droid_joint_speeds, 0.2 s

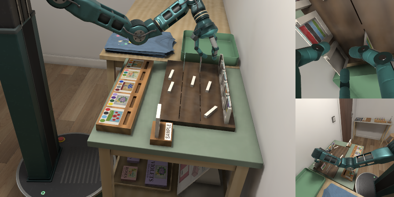R joints -11 54 74 -45 -99 -113, 685 27 110, 29 -4 -96, -34 93 -14, 44, tips 0 -36 153, 15 9 153, -32 18 152. Torso joints 530. Base. Camera 376 -1119 649, 4 83 -56, 100 -2 3

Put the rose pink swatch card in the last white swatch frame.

[-0.30, -0.18, 0.30, -0.22, -0.27, 0.08, 0.71, 0.000, 0.000, 0.000, 0.000, 0.000, 0.000, 0.000, 0.000, 0.000, 0.000, 0.000, 0.000, 0.00]
